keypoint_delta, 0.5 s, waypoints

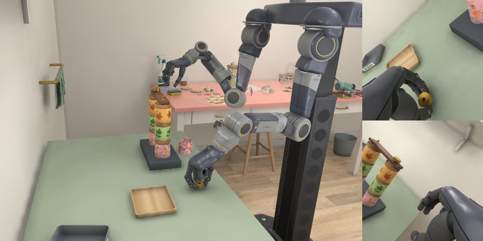R -37 299 1435, -33 90 -28, -69 -43 -58, 40, tips 15 19 124, 24 74 125, 6 74 125, -10 40 66, -22 39 59. L 77 524 910, 0 100 0, 96 -1 27, 23, tips 16 -28 124, 23 -66 125, 6 -66 125, -10 -40 63, -21 -39 57. Base. Camera 1344, 1 32 95, 100 -3 0

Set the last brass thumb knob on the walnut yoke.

R500500500503502503497498498t500500500i500500500m500500500r500500500l500500500 L481424525483500501517500501t501489497i500505499m500506498r500500495l500499497 B500500500
